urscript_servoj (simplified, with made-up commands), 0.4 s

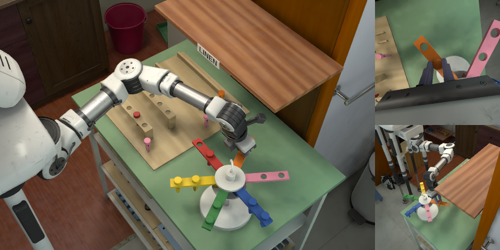R joints -16 101 85 91 96 91 105, 775 -278 193, 31 0 -95, 0 -100 0, 22. Torso joints 632. Camera 84 -879 1411, 39 50 -77, 80 -61 1
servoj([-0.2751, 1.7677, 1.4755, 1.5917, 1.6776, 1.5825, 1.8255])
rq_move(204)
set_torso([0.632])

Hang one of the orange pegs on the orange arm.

servoj([-0.2735, 1.7685, 1.4767, 1.5903, 1.6777, 1.5844, 1.8168])
rq_move(181)
